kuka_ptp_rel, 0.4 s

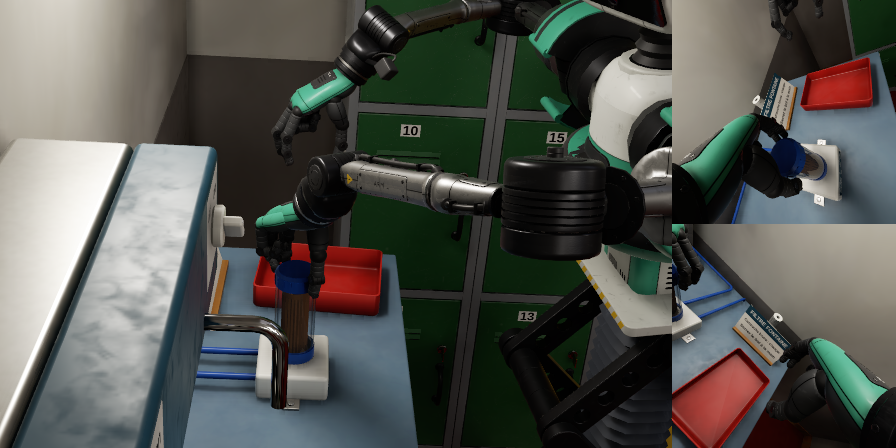R joints 76 89 -70 131 -113 63 -137, 433 -292 220, 0 0 -100, 100 8 0, 62, tips 15 8 124, 24 86 126, 6 85 125, -10 40 66, -21 39 60. L joints 109 35 -114 103 96 -36 4, 481 -4 170, 0 1 -100, -47 88 1, 66, tips 15 -7 124, 23 -87 126, 6 -88 126, -10 -40 66, -22 -40 59. Torso joints 285. Base. Camera 614 1205 885, -13 -88 -46, -99 12 5

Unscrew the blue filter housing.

R: PTP_REL {A1 -0.15, A2 0.08, A3 -0.14, A4 -0.11, A5 -0.06, A6 -0.28, A7 -0.10}
R: GRIP(62.8)
L: PTP_REL {A1 -13.82, A2 -5.22, A3 16.27, A4 -17.94, A5 21.11, A6 -23.48, A7 -55.03}
L: GRIP(65.8)
SET_torso({t1 0.9})
